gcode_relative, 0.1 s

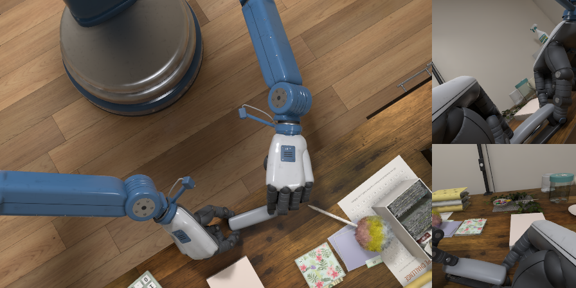R 865 -48 26, 16 64 -76, 97 -24 0, 10, tips 22 45 176, 22 88 178, 10 64 89, -15 61 80, -31 59 73. L 884 60 55, 57 -41 -71, -58 41 -70, 0, tips 30 -62 114, 24 -68 177, 8 -62 105, -14 -57 94, -31 -55 85. Camera 818 -57 1138, -14 8 -99, 53 85 -1

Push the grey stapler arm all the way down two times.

T1 G91 G1 X0.0 Y-0.1 Z0.0 A0.0 B0.0 C0.0 S0.0
T2 G91 G1 X0.0 Y0.4 Z-1.5
